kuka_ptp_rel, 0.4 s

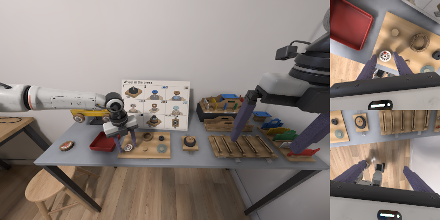R joints 126 41 -100 104 -60 97 -118, 405 -173 271, 0 0 -100, 0 -100 0, 128. L joints 109 56 -123 106 -84 71 91, 440 296 33, 0 0 -100, 70 -71 0, 57. Torso joints 354. Base. Camera 155 24 500, 79 22 -57, 27 -96 0

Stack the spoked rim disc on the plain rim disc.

L: PTP_REL {A1 -0.17, A2 -0.04, A3 -0.07, A4 0.00, A5 -0.13, A6 -0.15, A7 0.05}
L: GRIP(30.6)
